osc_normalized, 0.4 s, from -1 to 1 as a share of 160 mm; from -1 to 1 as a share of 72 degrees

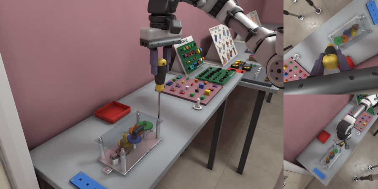R 475 297 1059, -2 0 -100, 6 100 0, 31. Base. Camera 12 692 1275, 73 -52 -44, -58 -82 1

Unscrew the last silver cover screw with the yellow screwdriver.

[-0.007, -0.004, -0.035, 0.000, 0.000, 0.000, 0.61, 0.000, 0.000, 0.000]
